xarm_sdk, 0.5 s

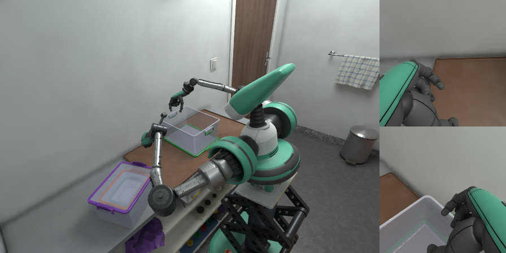R 673 -41 221, -18 39 -90, 91 42 0, 34, tips 15 13 124, 15 81 125, 6 43 75, -10 40 66, -22 39 59. L 534 257 180, 17 -39 -91, -91 -42 1, 33, tips 15 -13 124, 15 -80 125, 6 -43 74, -10 -40 66, -22 -39 60. Base. Camera -281 753 866, 61 -58 -54, -72 -70 -6
right.set_servo_cartesian([673.3, -40.8, 220.7, -179.8, -25.3, 114.8])
right.set_gripper_position(301)
right.move_thumb(14.9, 13.0, 124.3)
right.move_index(15.2, 80.5, 125.3)
right.move_middle(6.0, 43.5, 74.6)
right.move_ring(-10.2, 40.3, 65.7)
right.move_little(-21.7, 39.1, 59.2)
left.set_servo_cartesian([533.5, 256.5, 179.9, 179.4, -25.1, -64.9])
left.set_gripper_position(295)
left.move_thumb(14.9, -13.3, 124.1)
left.move_index(15.3, -80.0, 125.2)
left.move_middle(6.4, -43.3, 74.4)
left.move_ring(-9.8, -40.0, 66.2)
left.move_little(-21.5, -39.1, 60.0)
base.move(0.0, 0.0, 0.0)

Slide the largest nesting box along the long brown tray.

right.set_servo_cartesian([681.5, -65.3, 226.4, -180.8, -18.1, 118.5])
right.set_gripper_position(341)
right.move_thumb(14.9, 10.0, 124.3)
right.move_index(15.2, 83.5, 125.3)
right.move_middle(6.0, 43.5, 74.7)
right.move_little(-21.4, 39.0, 59.3)
left.set_servo_cartesian([518.1, 224.7, 192.4, 178.6, -21.1, -61.7])
left.set_gripper_position(335)
left.move_thumb(14.9, -10.3, 124.2)
left.move_index(15.3, -83.0, 125.2)
left.move_middle(6.4, -43.3, 74.7)
left.move_ring(-10.2, -40.1, 66.2)
left.move_little(-21.4, -39.1, 60.1)
base.move(0.0, -0.1, 0.0)
